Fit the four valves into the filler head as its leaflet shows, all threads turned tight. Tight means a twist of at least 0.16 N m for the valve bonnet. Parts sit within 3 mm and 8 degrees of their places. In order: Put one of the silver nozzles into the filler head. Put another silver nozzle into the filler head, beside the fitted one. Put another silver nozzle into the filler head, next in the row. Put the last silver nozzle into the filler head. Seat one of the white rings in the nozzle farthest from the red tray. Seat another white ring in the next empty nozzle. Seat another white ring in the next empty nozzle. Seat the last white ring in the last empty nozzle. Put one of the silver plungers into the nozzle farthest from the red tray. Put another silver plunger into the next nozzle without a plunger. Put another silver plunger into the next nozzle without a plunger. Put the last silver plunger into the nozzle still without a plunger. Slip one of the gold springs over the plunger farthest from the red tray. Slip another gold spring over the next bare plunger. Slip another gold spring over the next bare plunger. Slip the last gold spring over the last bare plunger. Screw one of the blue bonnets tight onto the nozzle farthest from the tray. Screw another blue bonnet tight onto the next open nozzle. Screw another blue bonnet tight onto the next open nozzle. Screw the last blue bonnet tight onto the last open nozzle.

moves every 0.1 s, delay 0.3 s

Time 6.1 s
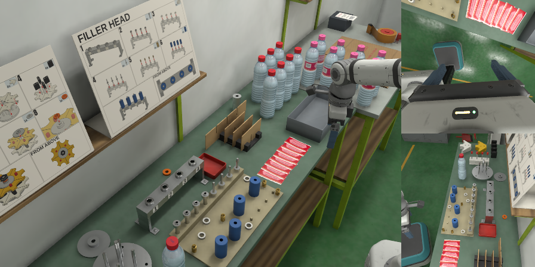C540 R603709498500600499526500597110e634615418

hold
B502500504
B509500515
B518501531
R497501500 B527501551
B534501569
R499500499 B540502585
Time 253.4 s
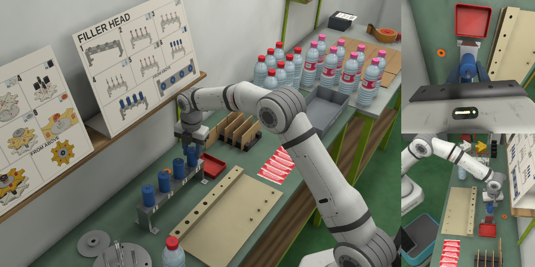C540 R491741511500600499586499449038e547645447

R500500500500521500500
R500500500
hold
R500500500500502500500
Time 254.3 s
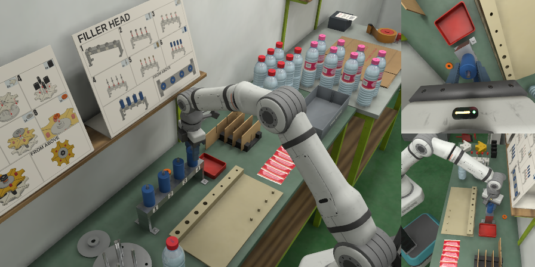C540 R491741511500600500550499413038e547645447

hold
R500490500500491500500
R500481500500482500500
R500474500500472500500
R500475499500467500500
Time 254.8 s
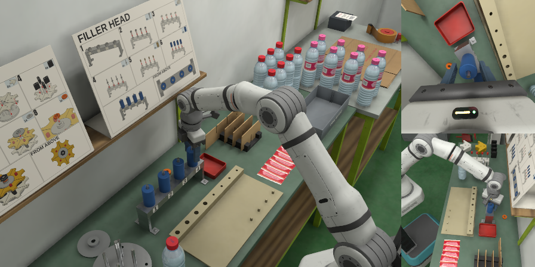C540 R491741511500600499548499413054e547645447

R501476499500464500500
R504479497500464500500
R508482495500464500500
R511485492500464500500
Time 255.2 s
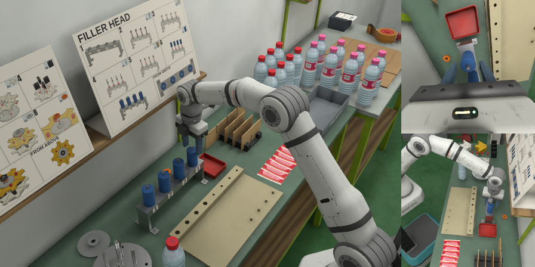C540 R491733511500600500575499434054e549642445

R513488490500464499500
R514489490500464499500
R514489490500464500500
R515490489499465500500
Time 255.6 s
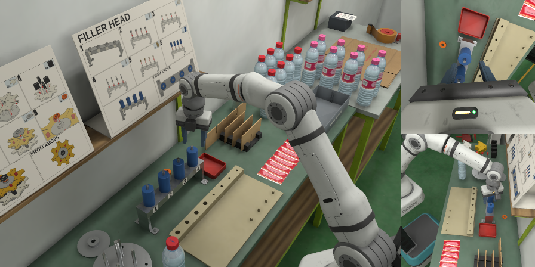C540 R494725509500600500598500478054e552638442

R516490488499464500500
R516490487500464499500
R517489487500464500500
R518488486500466500500
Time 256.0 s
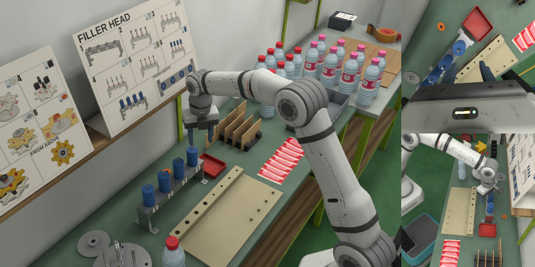C540 R500721505500600500596500527054e557633437

R519489486500474500500
R517490487500483499500
R511493491500492499500
hold
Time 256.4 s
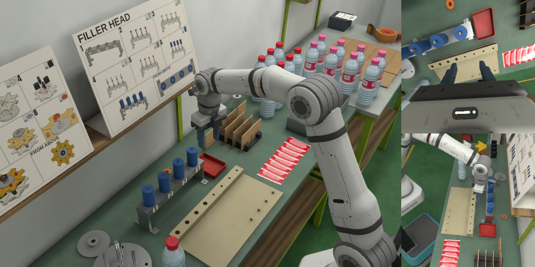C540 R506717500500600500572500570054e562627432

R501500500
R500501500499500500500
R500500500
hold
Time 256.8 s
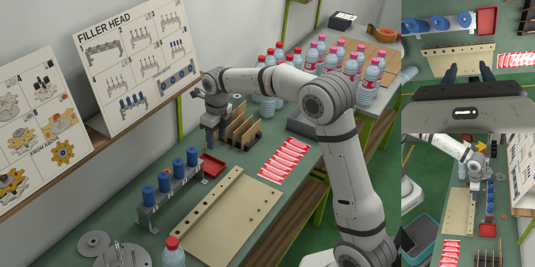C540 R511714496501600500560499580054e566624428

hold
hold
hold
hold
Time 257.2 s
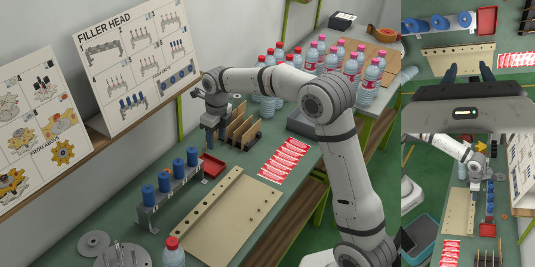C540 R511714496501600499560500580054e566624428

hold
hold
hold
hold
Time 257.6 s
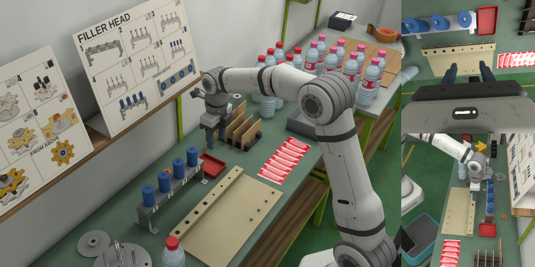C540 R511714496501600499560500580054e566624428

hold
hold
hold
hold
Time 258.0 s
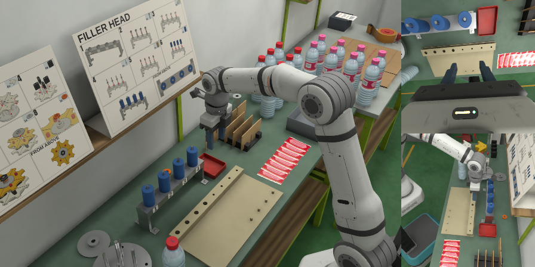C540 R511714496501600499560500580054e566624428

done
